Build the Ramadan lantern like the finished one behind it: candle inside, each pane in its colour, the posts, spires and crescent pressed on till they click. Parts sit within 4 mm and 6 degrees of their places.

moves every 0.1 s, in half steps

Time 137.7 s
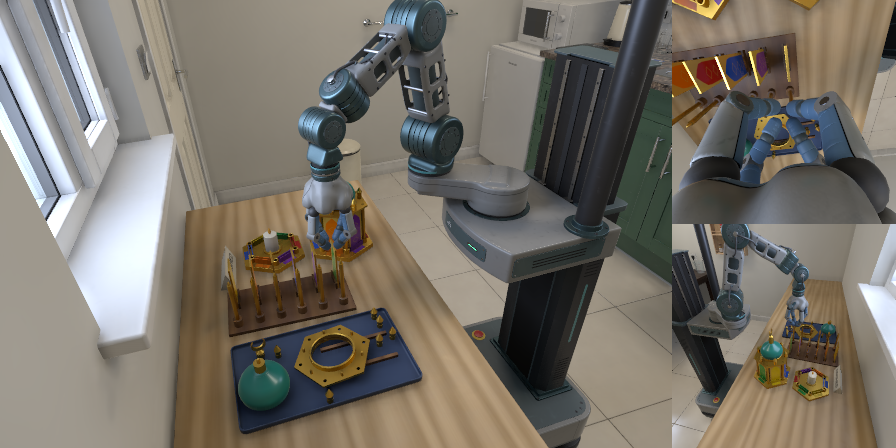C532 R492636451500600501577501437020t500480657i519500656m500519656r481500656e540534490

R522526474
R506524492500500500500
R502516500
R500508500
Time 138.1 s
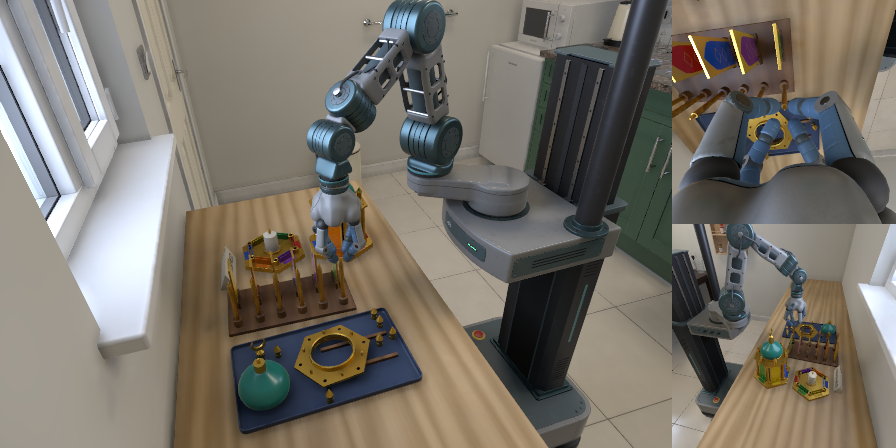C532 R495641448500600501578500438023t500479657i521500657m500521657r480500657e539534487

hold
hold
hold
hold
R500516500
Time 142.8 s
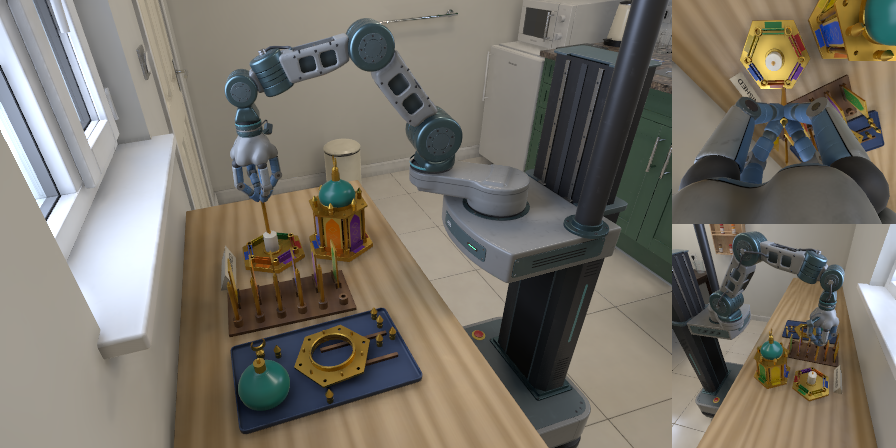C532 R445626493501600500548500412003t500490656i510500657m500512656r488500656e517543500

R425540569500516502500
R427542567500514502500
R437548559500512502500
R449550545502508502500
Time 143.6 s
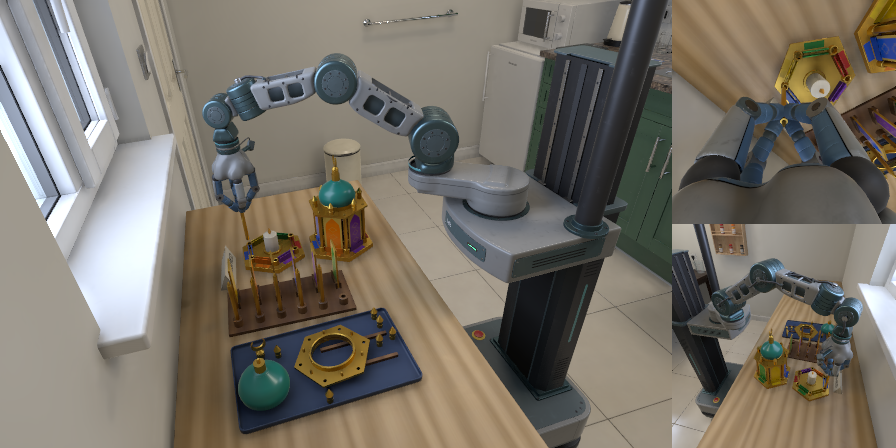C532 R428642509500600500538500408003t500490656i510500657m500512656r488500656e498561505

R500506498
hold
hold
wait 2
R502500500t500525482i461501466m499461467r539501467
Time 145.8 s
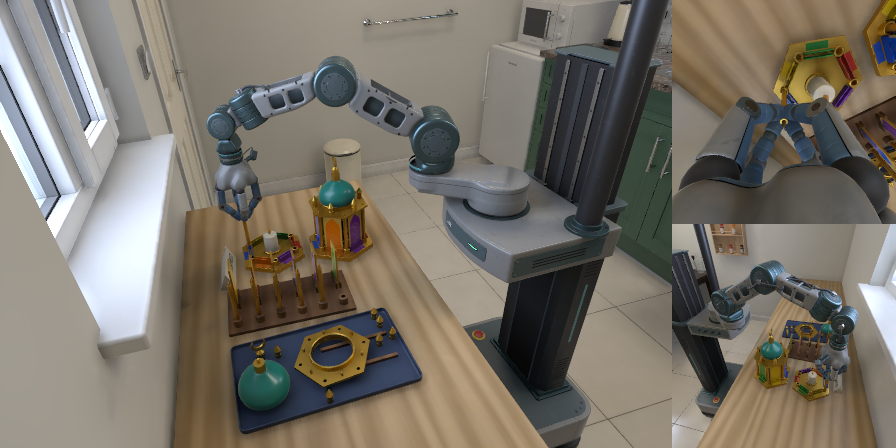C532 R428649509499600500538500408002t500491655i510500656m500512656r489500656e497563506

R500518498
R500520498
R500524498
R500526498500500498500t500534470m500452448
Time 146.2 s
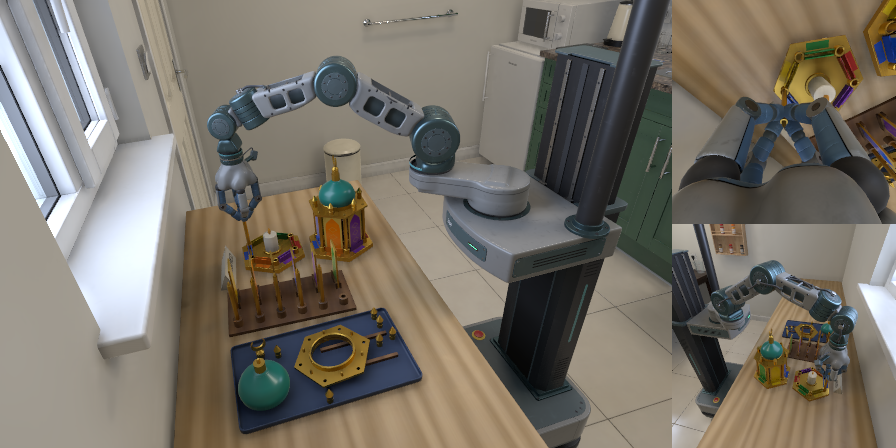C532 R428649509499600500538500408002t500491655i510500656m500512656r489500656e497563506

R498502500
hold
hold
hold
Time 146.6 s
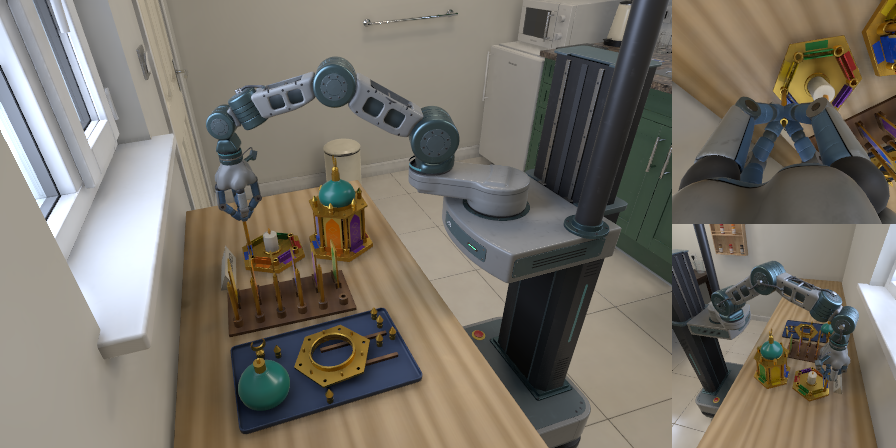C532 R428648509500600500538500408002t500491655i510500656m500512656r489500656e497563506

hold
hold
R500500500
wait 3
Rt500526481i461500466m500461467r539500467
Rt500508496i487500493m500487493r513500493
Rt500499500i501500500m500501500r499500500
Rt500496500i504500500m500504500r496500500
Rt500494500i507500500m500505500r495500500
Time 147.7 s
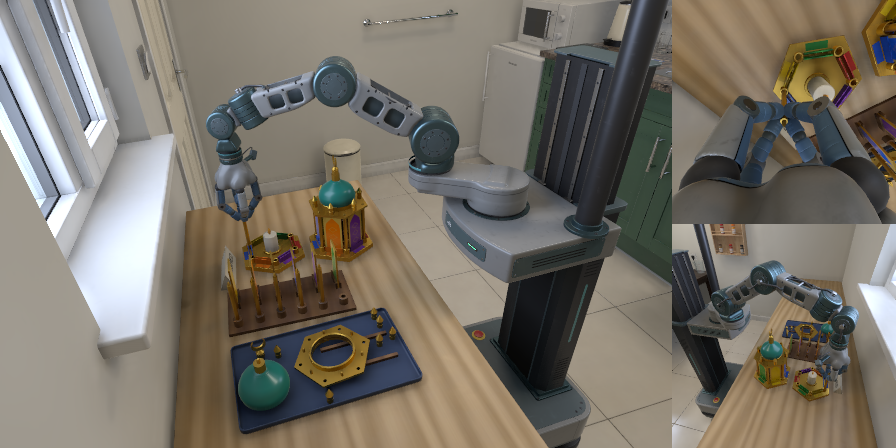C532 R428648509500600500538500408009t500487656i513500657m500515656r485500656e497563505

Rt500491500i510500500m500507500r492500500
Rt500493501m500507500
Ri505500501m500504501r496500501
R500494500t500498501m500501501
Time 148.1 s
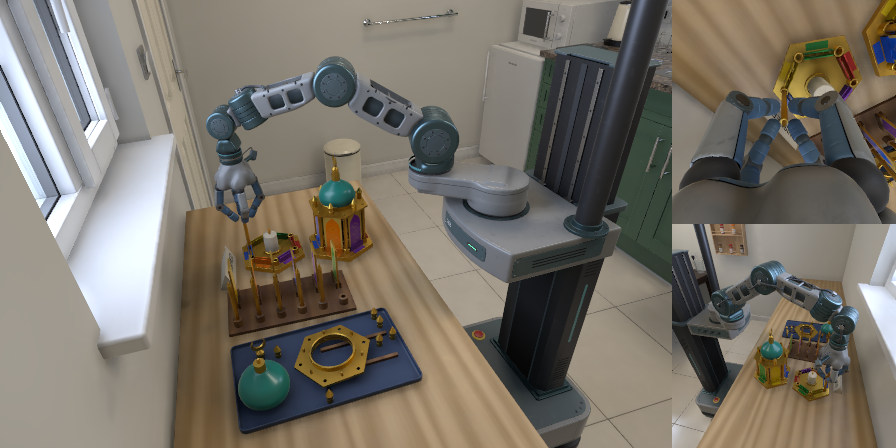C532 R428648509500600500538500408023t500480656i521500657m500521657r479500657e497563505

R500472498
R502450496
R510444488500498500500
R520454474500496500500
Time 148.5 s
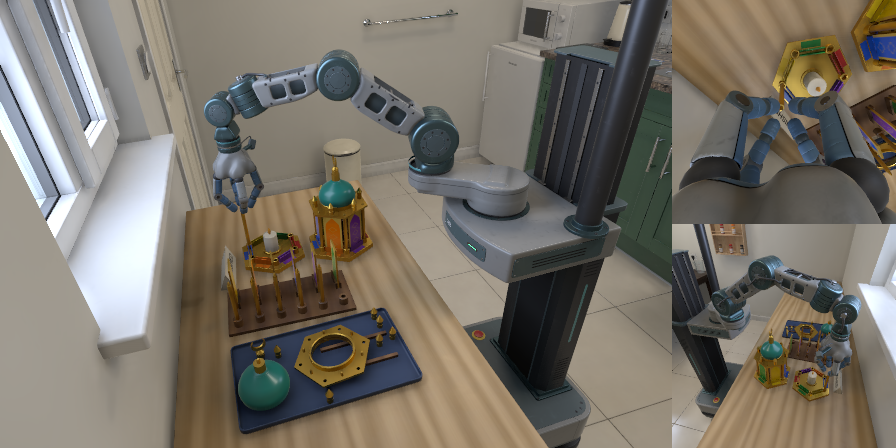C532 R430639507500600500539500408023t500479657i522500658m500521657r479500657e500559505

R539472451500492500500
R557486431500488500500
R568494419500484498500
R572496415500480498500
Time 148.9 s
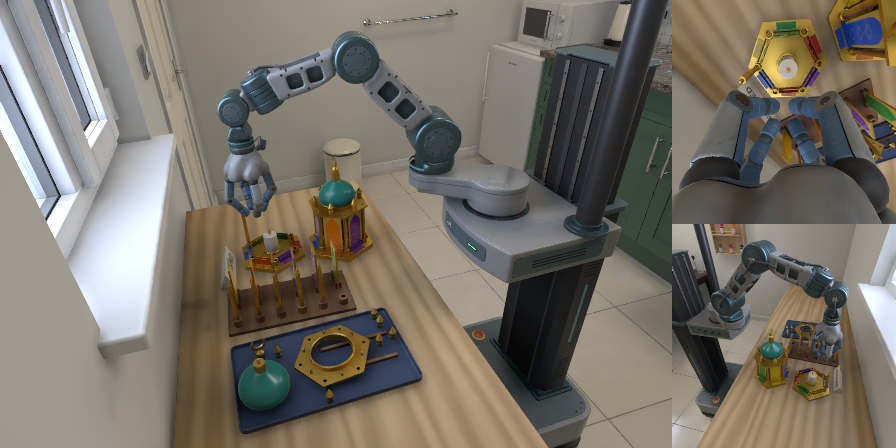C532 R442636492500600500548500412023t500479657i522500658m500521657r479500657e509549500

R572496415500478500500
R572496415500478500500
R570496415498478498500
R570498413498476498500
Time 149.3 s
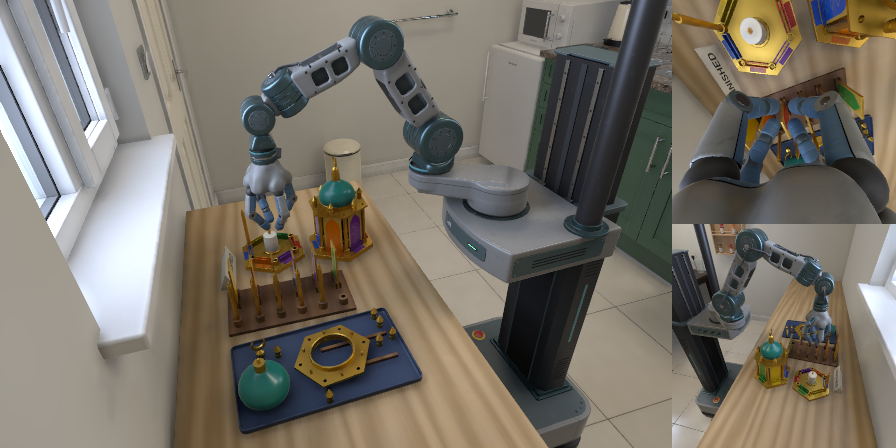C532 R457635474499600500562500421023t500479657i522500658m500521657r479500657e520541494

R572496413500476498500
R572496413500478498500
R570496413500480498500
R568500417500482498500
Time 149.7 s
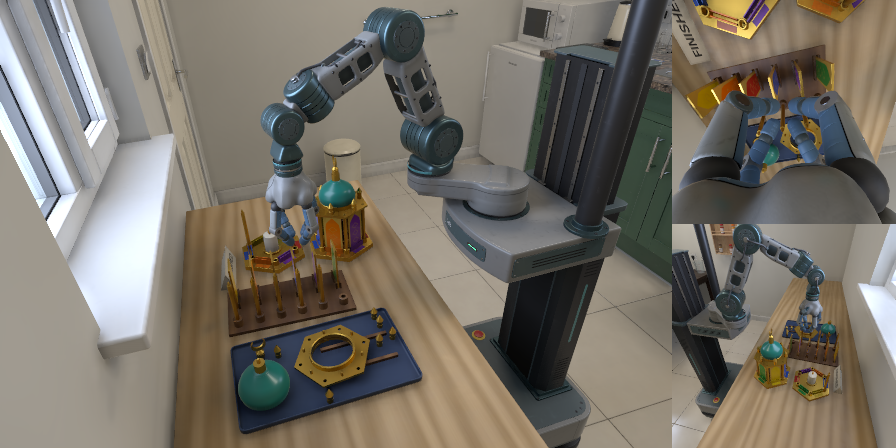C532 R473635456500600500574501432023t500479657i522500658m500521657r479500657e529537488

R563510423500486500500
R553520437498490500500
R533528461
R514528484
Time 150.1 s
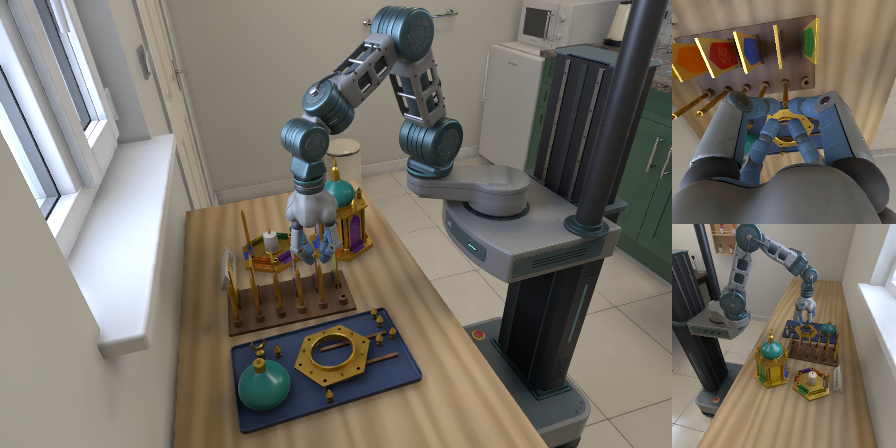C532 R482639445499600500577500437023t500479657i522500658m500521657r479500657e532536482

R502522496500500498500
R500512500
hold
hold
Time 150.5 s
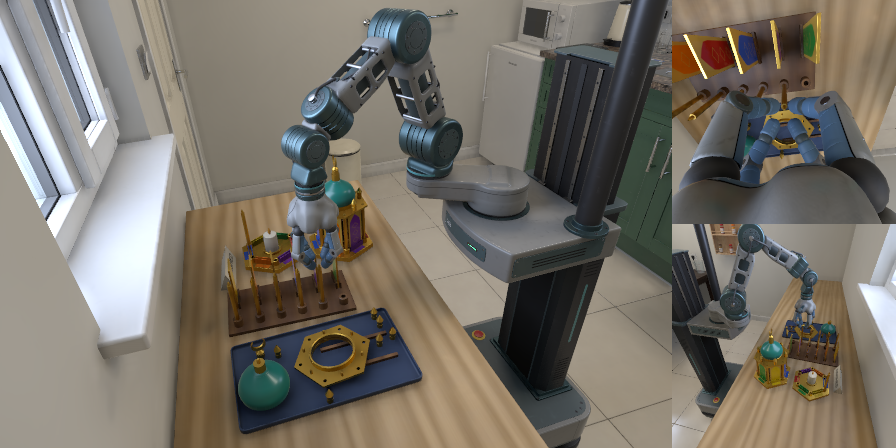C532 R483641444500600500577500437023t500479657i522500658m500521657r479500657e531537481

hold
hold
hold
R500518502
R500534502
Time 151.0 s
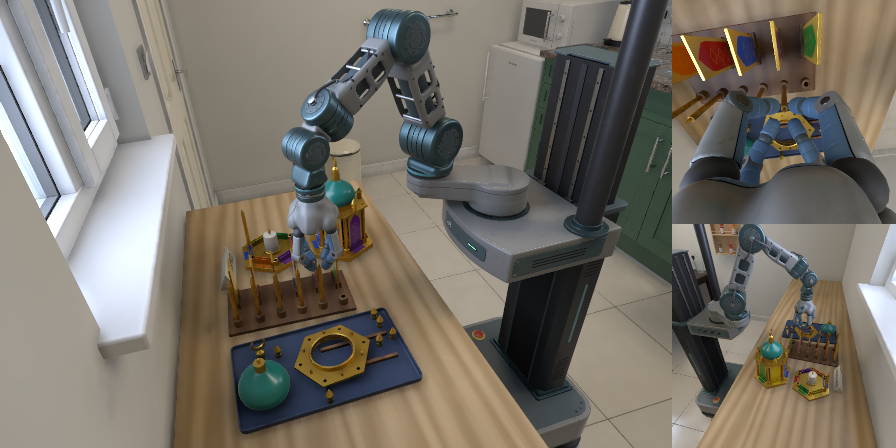C532 R483644445500600500577500437023t500479657i522500658m500521657r479500657e530537481

R498540502e482514496
R498534500
R500520500
hold
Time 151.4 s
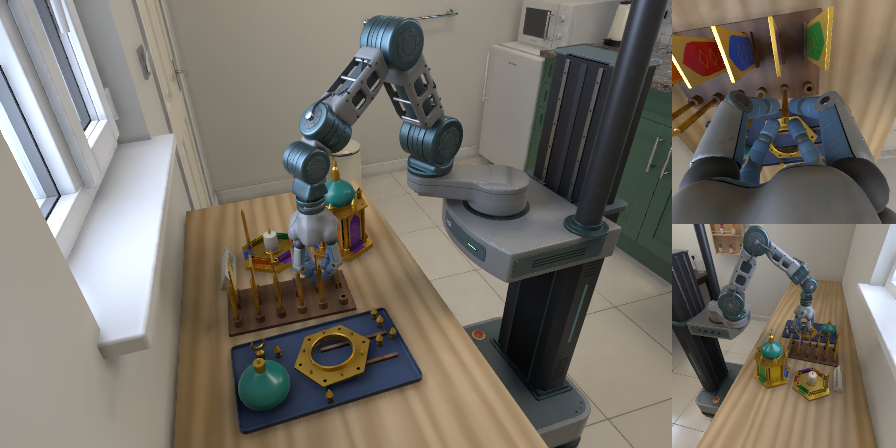C532 R482650445500600500577500437023t500479657i522500658m500521657r479500657e527540479

hold
Rt500504501i494500500m500495500r505500500
hold
Rt500504500m500495500r505500500
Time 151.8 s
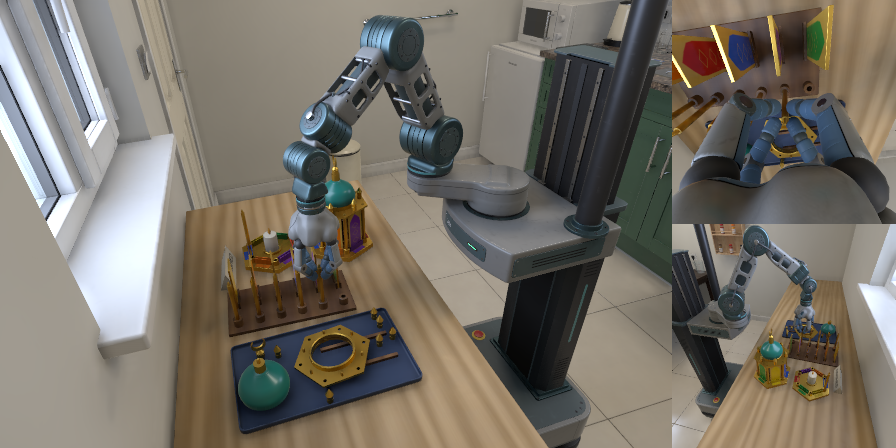C532 R482650445500600500577500437016t500482658i517500658m500517658r482500657e527540479

Rt500506500i494500500m500495500r505500500
Rt500506500i494500500m500495500r505500500
Ri494500500m500495500r505500500
Rt500506500i494500500m500495500r505500500
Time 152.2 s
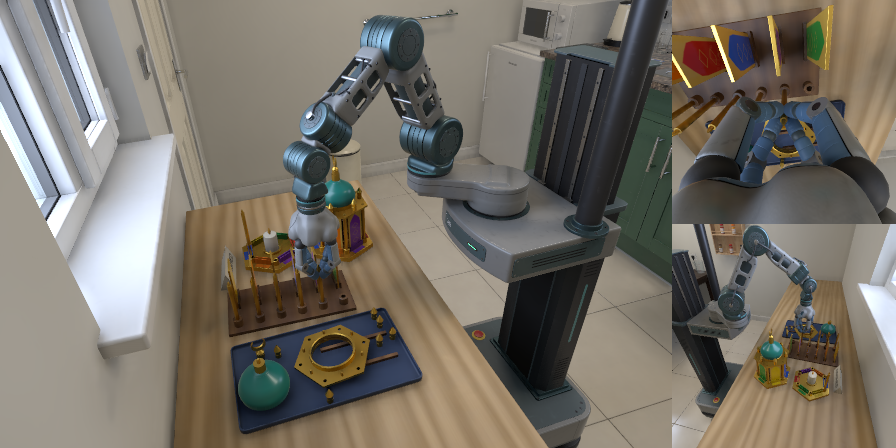C532 R482650445500600500577500437007t500487658i513500659m500513658r486500658e527540480

Rt500505497i493500496m500493496r506500496
Rt500512492i482500488m500482489r517500489
Rt500518487i472500479m500472480r527500481
Rt500519488i471500479m500471480r528500481
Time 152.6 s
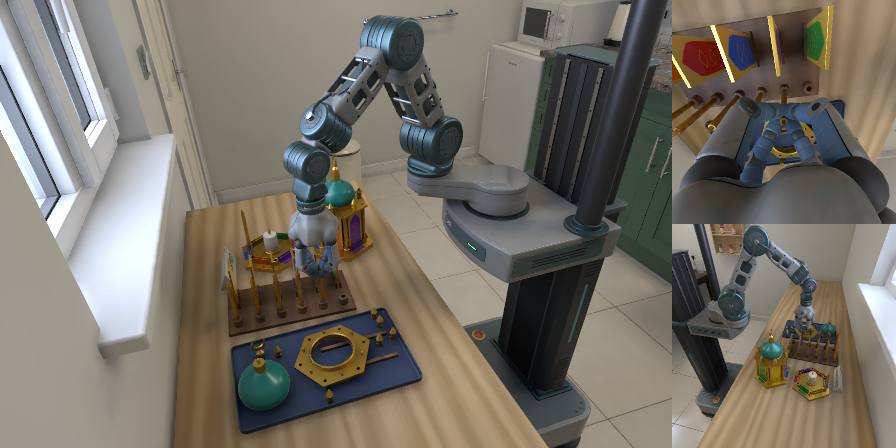C532 R482650445500600500577500437004t500489657i511500657m500511657r488500657e527540479

hold
Ri472500481
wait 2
R500488500
R500474500
R500462500
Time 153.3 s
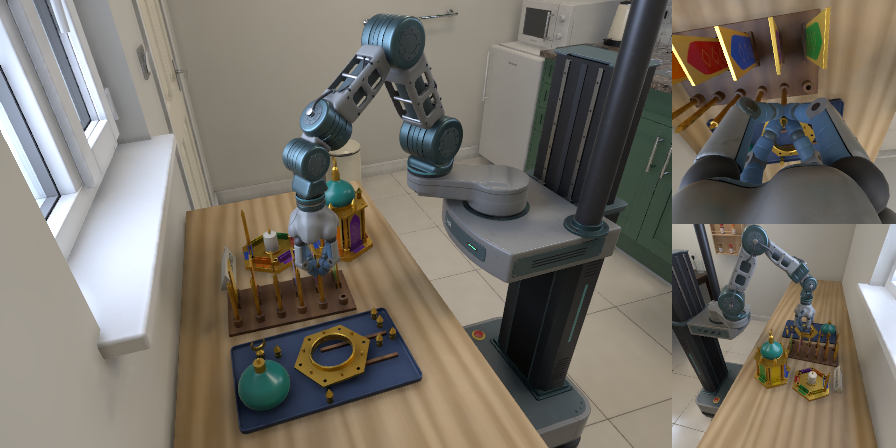C532 R482647445500600500577500437003t500489657i511500657m500511657r488500657e528539480

R500452500
R500430500
R498408502
R488402514500504500500
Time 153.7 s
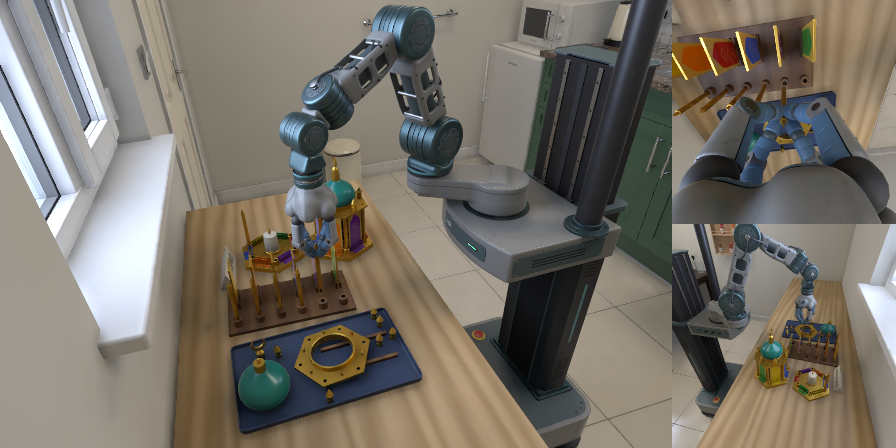C532 R482633445500600500577500437003t500489657i511500657m500511657r488500657e534535485

R472408525500508500500
R451428547500512498500
R435450563500514498500
R423476575502518500500
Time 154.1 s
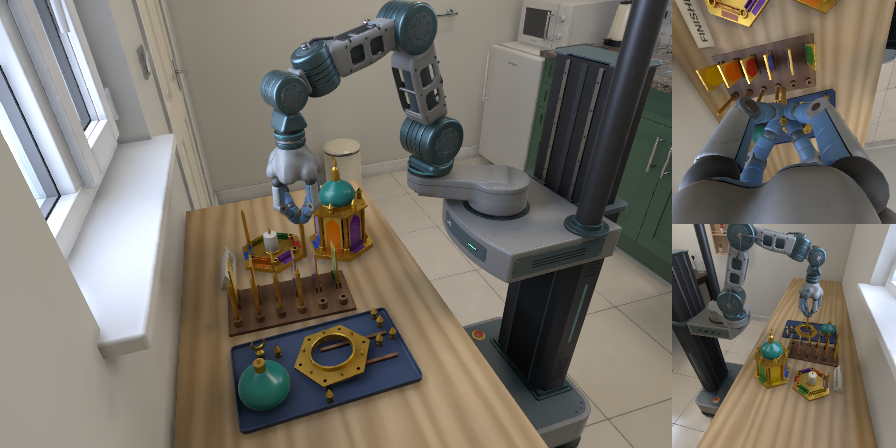C532 R473617454500600499572499431003t500489657i511500657m500511657r488500657e534535489

R419498576502518500500
R421518574500520500500
R423534575500520500500
R427544573500520502500
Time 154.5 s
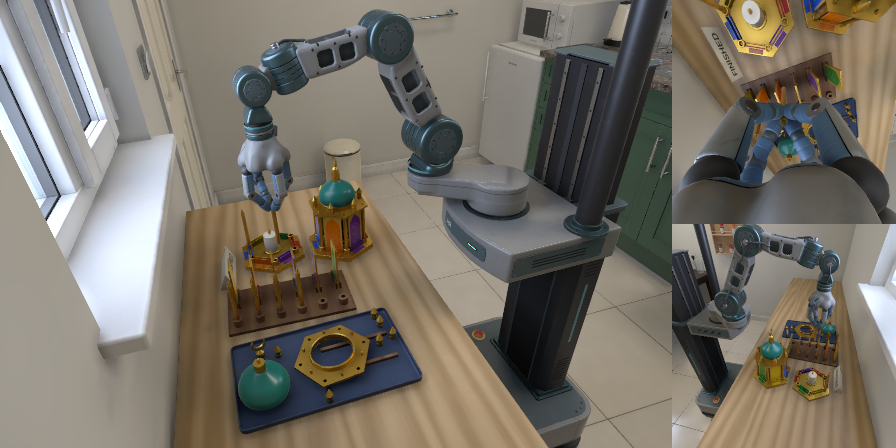C532 R456619470501600500562499421003t500489657i511500657m500511657r488500657e523539491

R427548571500518502500
R427550569500518502500
R429554567502516502500
R437558559502512502500
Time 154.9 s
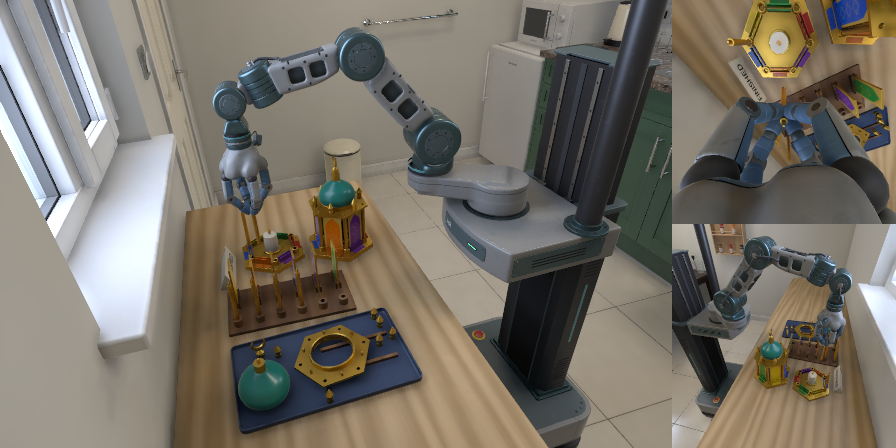C532 R440630484501600500551499414003t500489657i511500657m500511657r488500657e509548495

R449558547500508502500
R469550529500506502500
R486538512
R496524500
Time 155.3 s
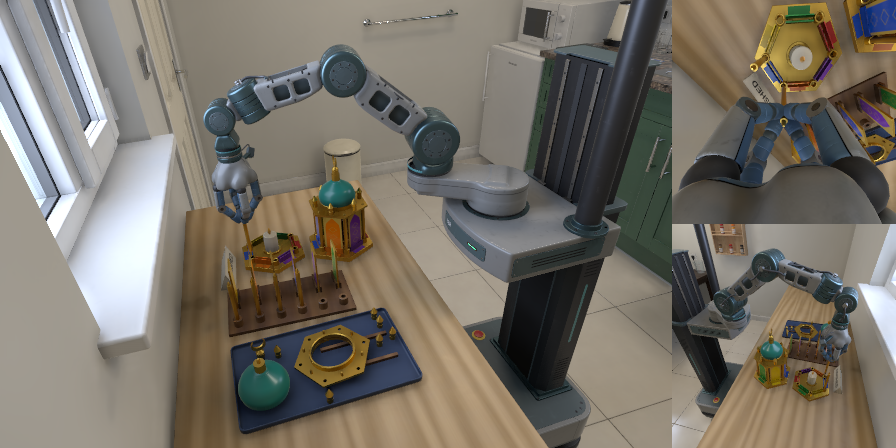C532 R433640491501600500547499412003t500489657i511500657m500511657r488500657e502556497

R500514498
R500506500
hold
hold
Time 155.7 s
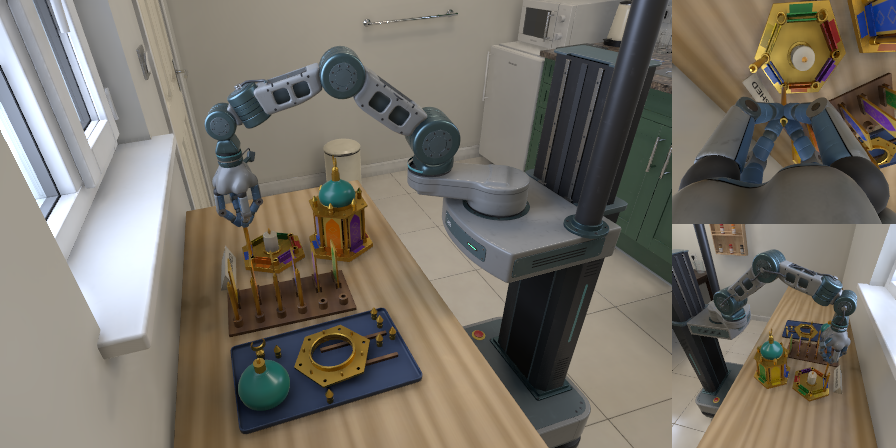C532 R433642491500600500547500412003t500489657i511500657m500511657r488500657e501556497

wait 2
R502502500t500527481i460500465m500459464r540500466
R502506500t500535471i451500447m500451446r549500449
R502510500t500536470i450500446m500450445r549500447
R500512498
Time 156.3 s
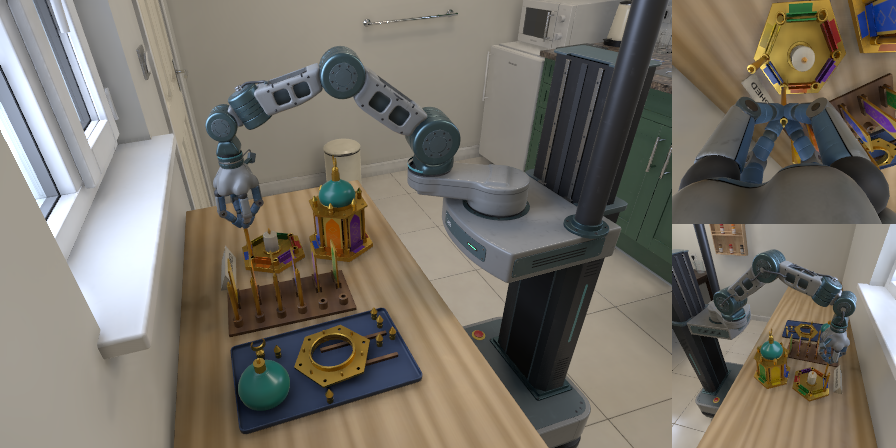C532 R433644491500600500547500412002t500490656i510500657m500511657r489500656e501556497

R500512500
R500512500m500450445
R500510500
R500510500
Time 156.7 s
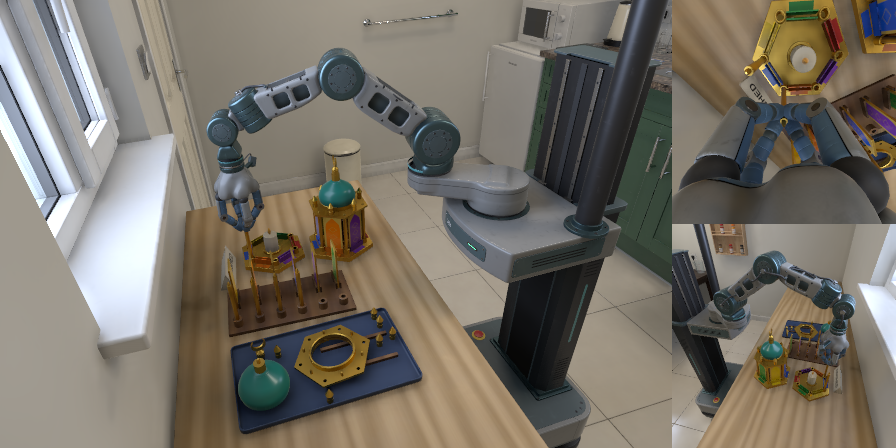C532 R433646491500600500547500412002t500490656i510500657m500511657r489500656e501557497

R500510500
R500510502
R500508502
R500508500
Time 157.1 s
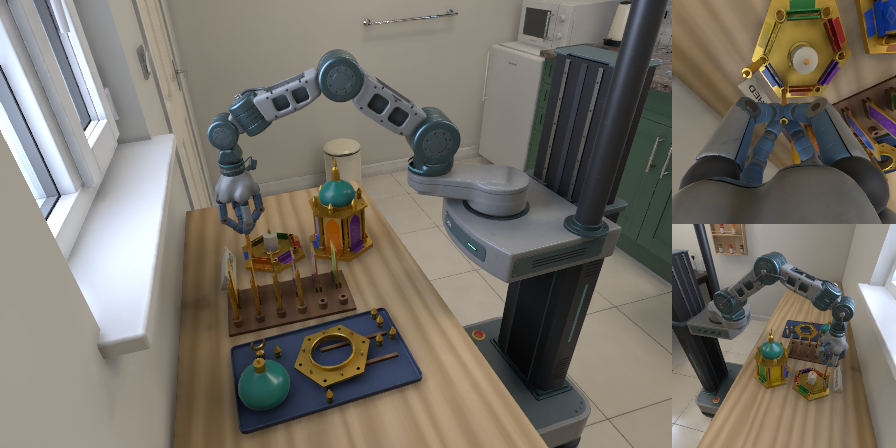C532 R433648491500600500547500412002t500490656i510500657m500511657r489500656e500558497

R500506500
R500510500
R500512500
R500514500
R500518500
